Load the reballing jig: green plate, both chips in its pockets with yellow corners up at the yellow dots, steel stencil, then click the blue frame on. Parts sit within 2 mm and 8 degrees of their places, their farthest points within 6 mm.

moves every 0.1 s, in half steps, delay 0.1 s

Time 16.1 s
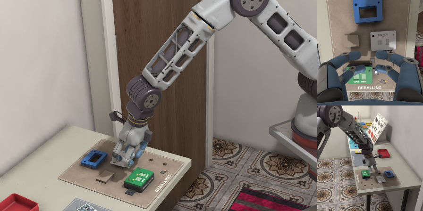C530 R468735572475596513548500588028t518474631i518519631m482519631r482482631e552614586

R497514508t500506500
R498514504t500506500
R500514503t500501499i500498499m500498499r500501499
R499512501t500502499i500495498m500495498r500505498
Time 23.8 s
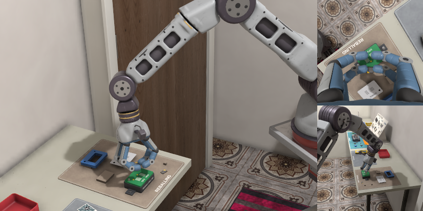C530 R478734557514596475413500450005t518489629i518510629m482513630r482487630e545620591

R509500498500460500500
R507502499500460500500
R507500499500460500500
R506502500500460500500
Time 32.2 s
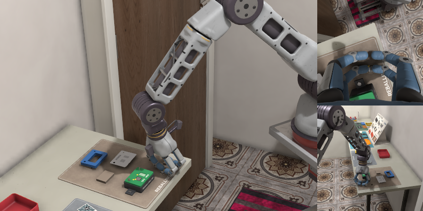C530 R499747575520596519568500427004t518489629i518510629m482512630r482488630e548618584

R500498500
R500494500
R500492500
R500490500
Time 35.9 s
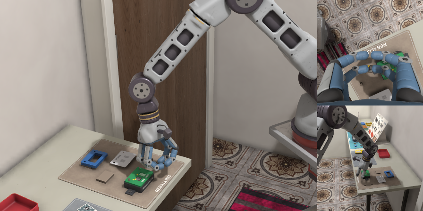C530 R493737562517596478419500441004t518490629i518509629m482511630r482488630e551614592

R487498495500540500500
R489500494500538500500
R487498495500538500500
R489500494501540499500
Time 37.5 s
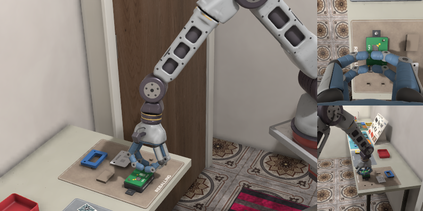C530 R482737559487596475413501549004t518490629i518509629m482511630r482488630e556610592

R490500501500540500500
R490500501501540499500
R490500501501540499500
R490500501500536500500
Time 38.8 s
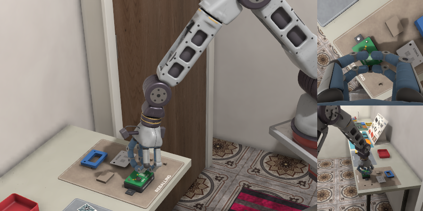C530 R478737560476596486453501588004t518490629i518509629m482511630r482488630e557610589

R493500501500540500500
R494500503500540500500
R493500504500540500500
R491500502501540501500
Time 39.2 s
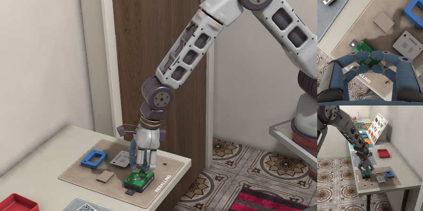C530 R476737561473596493479502598004t518490629i518509629m482511630r482488630e557610587

R493500501501540501500
R496502501500540500500
R496502504500540500500
R494502503501540499500
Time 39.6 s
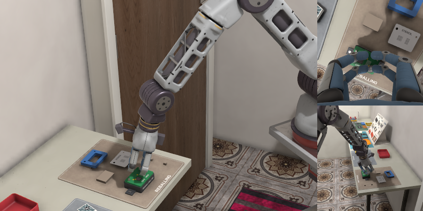C530 R475737562472596500504501600004t518490629i518509629m482511630r482488630e556611585

R494502503501540499500
R496504501500540500500
R499506501500536500500
R499510501500528500500
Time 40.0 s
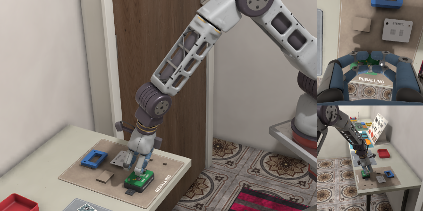C530 R474737563474596509535501594004t518490629i518509629m482511630r482488630e555613583

R500508503500516500500
hold
hold
R500500500500500500500
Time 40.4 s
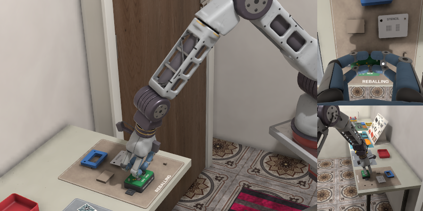C530 R474739563475596512547501588004t518490629i518509629m482511630r482488630e554614581

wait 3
R499504499
R499506499
R499508499
R500506500
hold
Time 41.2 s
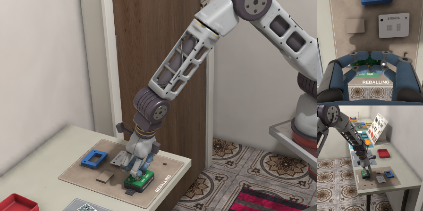C530 R474740563475596512547501588004t518490629i518509629m482511630r482488630e553615581

R500502500m500497499
Rt500499500i500501500m500498499r500502499
Rt500497501i500503501m500501500r500499500
Rt500496502i500505502m500503501r500498501
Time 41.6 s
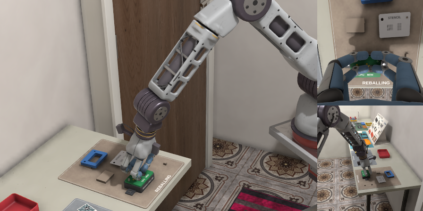C530 R474741563475596512547501588004t518490629i518509629m482511630r482488630e553615581

Rr500497501
hold
hold
hold
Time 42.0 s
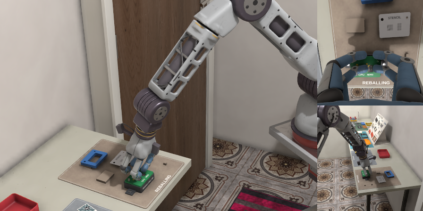C530 R474740563475596512547501588012t518486631i518514631m482513630r482486631e553615581

R500486500m500502500r500498500
R500472500
R500464500m500501500r500499500
R500470500t500500499r500501500
R499480499m500499500r500501500
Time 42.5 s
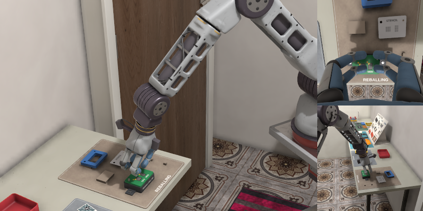C530 R474736563475596512547501588013t518486631i518514631m482515630r482485631e555613582

hold
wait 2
Rt500500501
Rt500493507i500507507m500507507r500493507
Rt500478515i500525516m500525516r500475516
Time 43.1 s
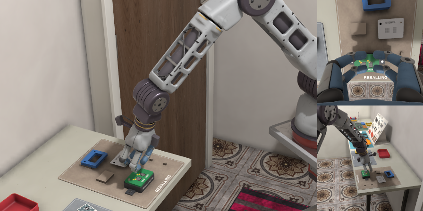C530 R473733563475596512547501588012t518486630i518514631m482514630r482486631e556612582

Rt500457517i500541517m500541517r500459517
Rt500451510i500547510m500547510r500453510
Rt500464502r500467502
Rt500480497i500522497m500522497r500478497
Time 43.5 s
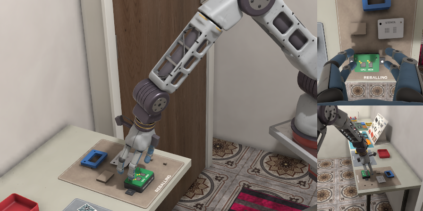C530 R473733563475596512547501588090t518446649i518552649m482552649r482448649e556612582

Rt500493498
hold
R501498501t500504500i500499500m500499500r500501500
R500490503499494499500t500508500i500495500m500494500r500506500
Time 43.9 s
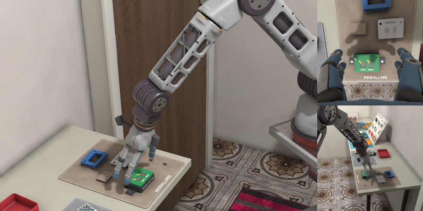C530 R473733563475596512547501588126t518426647i518573647m482573646r482427647e556612582

R498480507499486499500t500511499i500491500m500491500r500509500
R494478514497474497500t500511500i500490500m500489500r500510500
R490484522497466494500t500508500i500489500m500489500r500510500
R487490525497464494500t500506500i500489500m500489500r500511500
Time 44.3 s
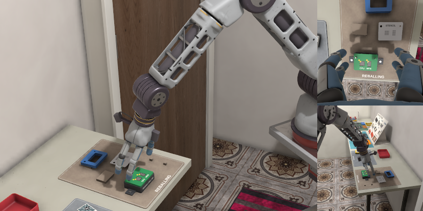C530 R473730564475597509538501592110t518438647i518564647m482564647r482436647e557611584

R489494524499464493500t500504500i500489500m500489500r500511500
R490496522499462493500t500505500i500489500m500489500r500511500
R490500522499462493500t500506500i500489500m500489500r500511500
R490500522500462494500t500507500i500489500m500488500r500511500
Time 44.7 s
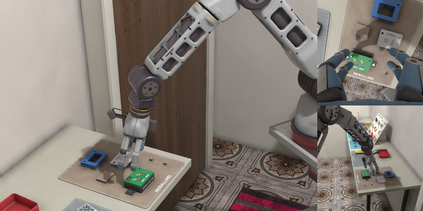C530 R471729569479598502513501599090t518445647i518551647m482551647r482449647e556610589

R489500521500462494500t500508500i500489500m500488500r500511500
R491498519500462494500t500508500i500489500m500488500r500512500
R489500521500462494500t500509500i500495500m500495500r500510500
R491500519502462493500t500508500i500495500m500495500r500505500
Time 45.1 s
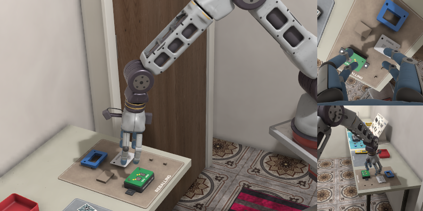C530 R469729573483599497486501599068t518454647i518538647m482537647r482462647e554611592

R491502519502462493500t500509500i500496500r500503500
R489500518503462494500t500505500
R491500519503462494500t500505500
R491500519503462494500t500502499i500496499m500496499r500504499
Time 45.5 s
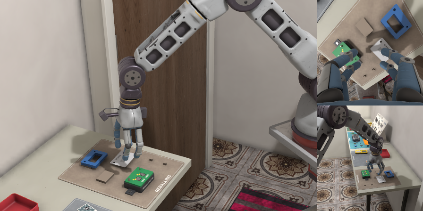C530 R467729577489599495460500592053t518464647i518533647m482533647r482467647e551614595

R491502519503464494500t500505499i500492499m500492499r500508499
R489504518503464494500t500501500i500499500m500499500r500501500
R491504519504462496500t500501500i500502500m500502500r500498500
R491506519504462496500
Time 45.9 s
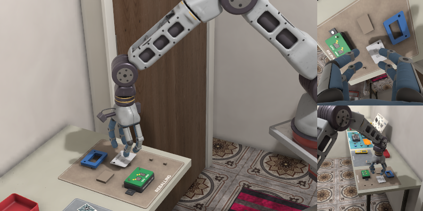C530 R466729581495600495438500578044t518468646i518528646m482527646r482472646e548616597

R491508519504462496500m500503500
R489514518504464496500
R492518515506464497500
R495524510504470499500
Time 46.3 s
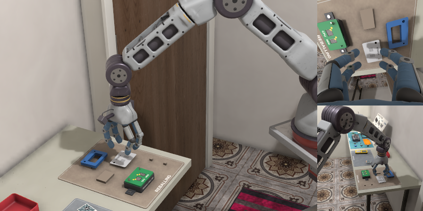C530 R464731585499600497419500559047t518468646i518532646m482531646r482469646e545619598

R498524504503476497500
R499516501501486499500
hold
hold
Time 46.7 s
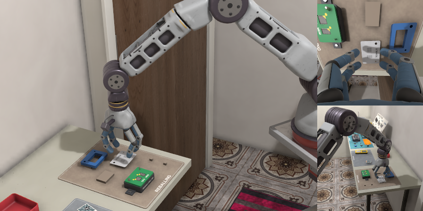C530 R463736586500600500410501544048t518468646i518532646m482532646r482469646e542622597

hold
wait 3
R500506500
R500514500
R500520500
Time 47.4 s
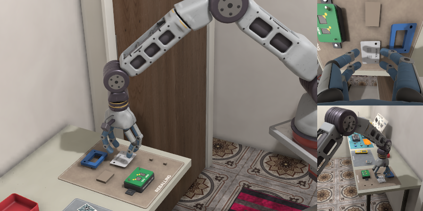C530 R463736586500600500410500544048t518468646i518532646m482532646r482469646e542622597

R499520501
R499520501
R500520503
R501516501
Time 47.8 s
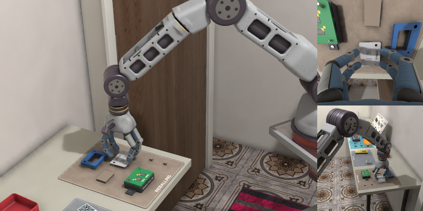C530 R463740587500600500410500544048t518468646i518532646m482532646r482469646e540624597

R500510500t500501500i500499500m500499500r500501500
Rt500505500i500495500m500496500r500505500
hold
R500500500t500504500i500495500m500496500
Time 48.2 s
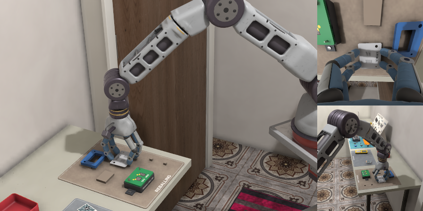C530 R463742587500600500410500544045t518469646i518531646m482531646r482470646e539625597

Rt500504500i500496500m500496500r500499500
Rt500502499i500496499r500504499
Ri500496499r500505499
Rm500497499
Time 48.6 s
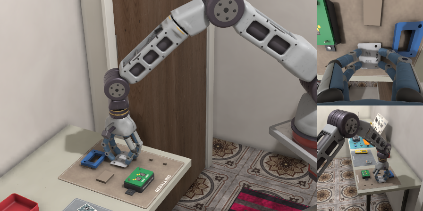C530 R463742587500600500410500544038t518473646i518528647m482528646r482471647e539625597

Rt500502500
hold
hold
R500492500
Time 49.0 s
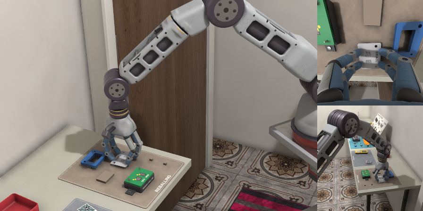C530 R463742587500600500410500544038t518473646i518528647m482528646r482471647e539625597

R501480499
R505464490500502500500
R511458476
R524464452500504500500
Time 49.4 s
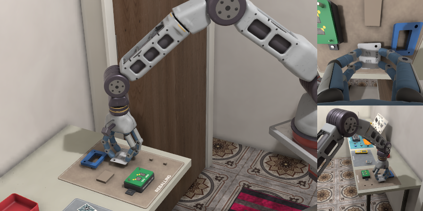C530 R463738586500600500410500544038t518473646i518528647m482528646r482471647e541623597

R533474429500504500500
R541486414501504499500
R542494413501504499500
R538500420500504500500
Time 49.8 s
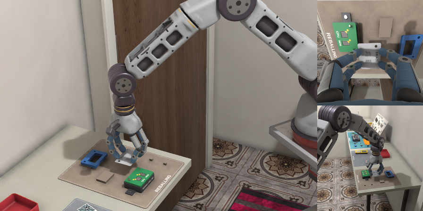C530 R469732573500600500411500546038t518473646i518528647m482528646r482471647e547618591

R530502435
R522508456499502499500
R514512474499502499500
R506510489
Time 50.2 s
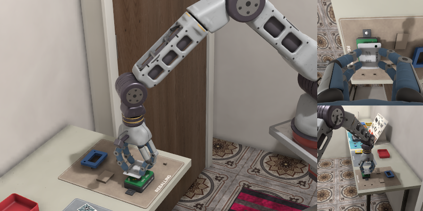C530 R476733559500600500412500548038t518473646i518528647m482528646r482471647e550617584

R502504496
hold
hold
hold
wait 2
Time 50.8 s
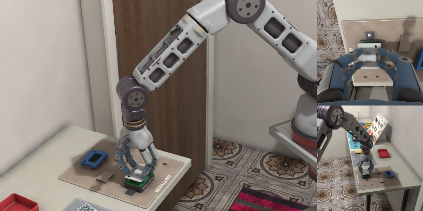C530 R477734558500600500413500549038t518473646i518528647m482528646r482471647e550618584

R499504501
R499506501
R499510501
R500512500
R500512500
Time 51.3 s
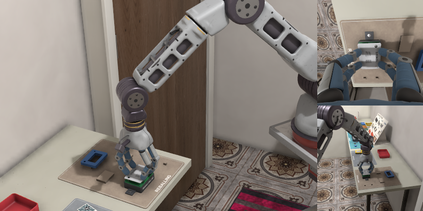C530 R476736558500600500413500549038t518473646i518528647m482528646r482471647e549618583

R500510500
Rt500499500i500499500m500499500r500502500
R501502501500502503500t500496500i500503500m500503500r500498500
Rt500493500i500506500m500506500r500495500
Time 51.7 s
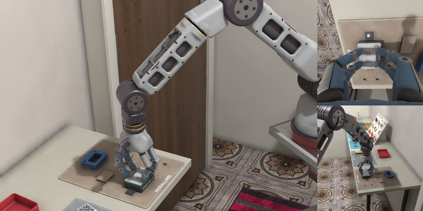C530 R476737558500600500413500549039t518473646i518528647m482528646r482471647e548619583

R500500500500500500500m500507500
R499500499m500504500r500496500
Ri500502500
hold
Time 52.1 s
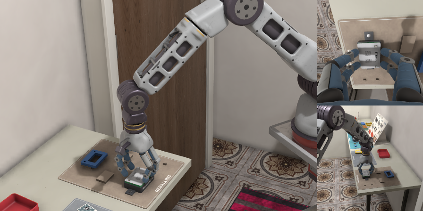C530 R476737558500600500413500549050t518467646i518533647m482534646r482466647e548619583

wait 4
R497488503499500501500t500496500i500504500m500504500r500497500
R488476508494500503500t500495500i500505500m500505500r500495500
R471472521490498507500
R450480534483498510500
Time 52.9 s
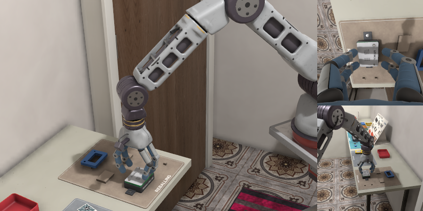C530 R475734559499600497413500549058t518463646i518537647m482537646r482463647e549618584

R435488548475498514500r500499500
R428494555471496516500
R424496556467496517500
R424496556467496517500
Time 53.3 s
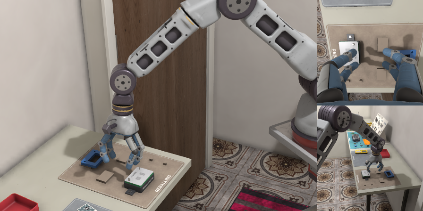C530 R463732567491598483412500547060t518462646i518538647m482538646r482462647e546618593

R424496559468496518500
R425496557468496518500
R432502551471496516500
R441508543478496512500
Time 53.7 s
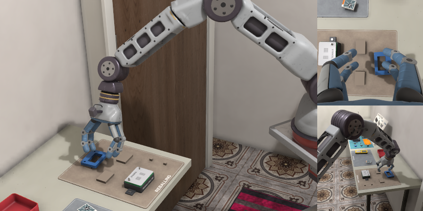C530 R446731579480588458410500544060t518462646i518538647m482538646r482462647e540624606

R462516527485498508500
R481522515491500505500
R494516505
R499508501499500501500
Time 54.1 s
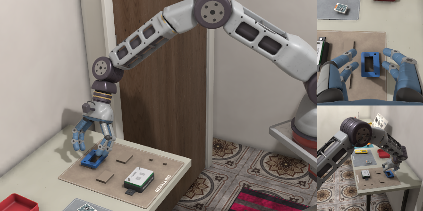C530 R439734584476583449410500543061t518462646i518538647m482538646r482462647e534631612

hold
hold
hold
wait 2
R500506500
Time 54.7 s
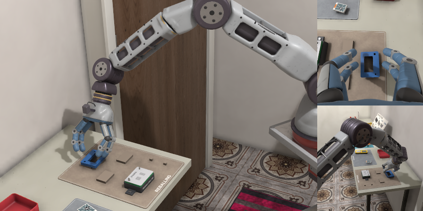C530 R439734584476583449410500543061t518462646i518538647m482538646r482462647e534632612

R501512499
R501520499
R501520499
R501520499
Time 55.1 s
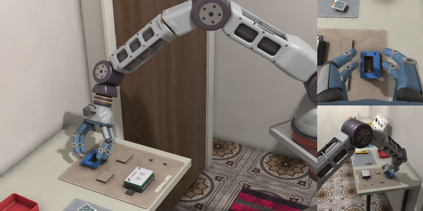C530 R439737584476583449409500542061t518462646i518538647m482538646r482462647e533633612

R500518500
R500516500
R500512500t500502500i500498500m500498500r500502500
Rt500505500i500495500m500495500r500505500
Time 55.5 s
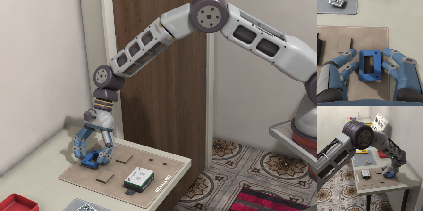C530 R439741584476583449409500543060t518462646i518538647m482538646r482462647e532635612

R500502500
Rt500505500i500495500m500495500r500505500
Rt500502500m500497500
Rt500503499i500494499m500493499r500507499
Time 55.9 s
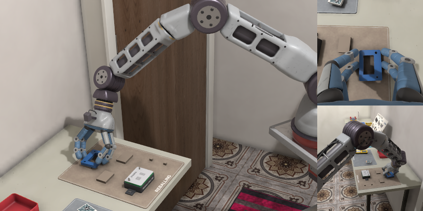C530 R439741584476583449409500543050t518467646i518533647m482535646r482465647e531635612

hold
Rt500504500i500494499m500491499r500509499
Rt500503500
Rt500499501i500504501m500497500r500503500
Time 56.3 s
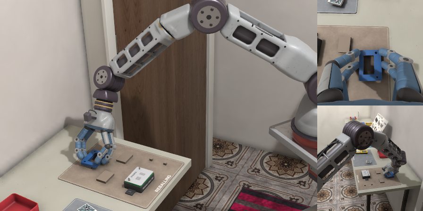C530 R439741584476583449409500543041t518470646i518527646m482534646r482466647e531635612

Ri500505501
R500498500m500496500r500504500
R500490500
R501478499t500499500m500495500r500505499
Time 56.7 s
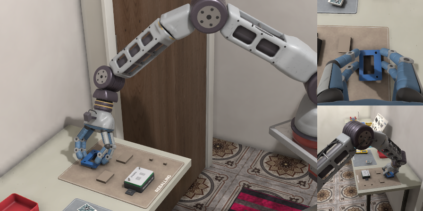C530 R439741584476583449409500543046t518469647i518531647m482535647r482465647e532635612

R512466492m500494500r500506499
R525458480500502500500
R547462463m500493499r500507499
R568474447501504499500
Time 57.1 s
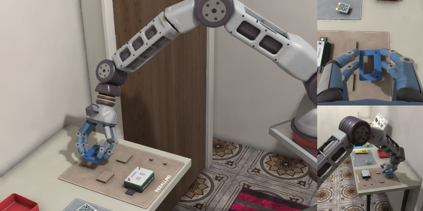C530 R442734581475582449410500543047t518468647i518531647m482534647r482466647e535630611

R581486437501504499500m500492499r500508499
R587492435500504500500m500492498
R587498435499504499500m500491498r500509498
R584500437499504499500
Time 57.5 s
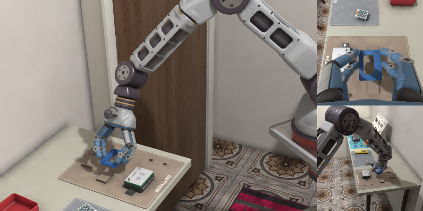C530 R459731568474583450411500546047t518468647i518532647m482534647r482466647e545618605

R573502444m500491498
R562502455501502499500m500490498r500510498
R543508467501502499500
R525512480r500511498
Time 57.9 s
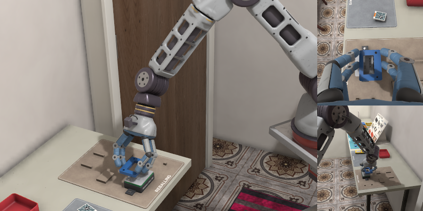C530 R473732557473583451412500548047t518468647i518532647m482534647r482466647e553611599

R512510492m500489498
R504504499r500512498
R500500500
Rm500488498
Rr500513498
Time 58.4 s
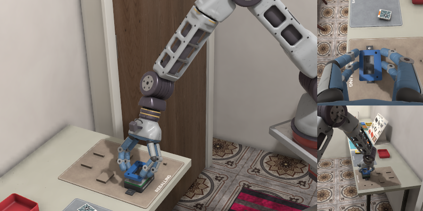C530 R475733556473583451412500548047t518468647i518532647m482534647r482466647e554611597

Rm500487498
hold
Rm500487497r500514497
Rm500486497
Rr500515497
R500500500t500502500i500498500m500493499r500507499
R501502499i500496499m500494499r500506499
R501506499t500505499i500492498m500491498r500509498
R501510499500502500500
R501510499i500496499
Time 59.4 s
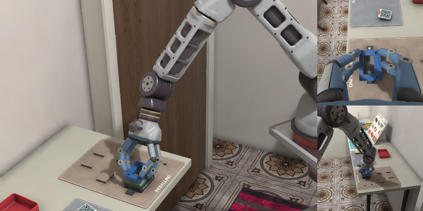C530 R475734555473583451412500548041t518470646i518528646m482534647r482466647e554611597

R501510499r500509499
R500508500m500492499r500508499
R500506500t500497500i500504501m500495499r500505499
Rt500490501i500512502m500503500r500498500
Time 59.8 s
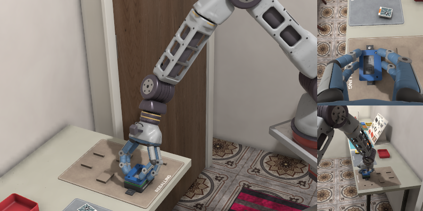C530 R475736555473583451413500549035t518473646i518524645m482534647r482466647e553612596

R500500500t500486501i500517502m500508500r500493500
Rt500488501i500514501m500508500r500492500
hold
Rr500497500
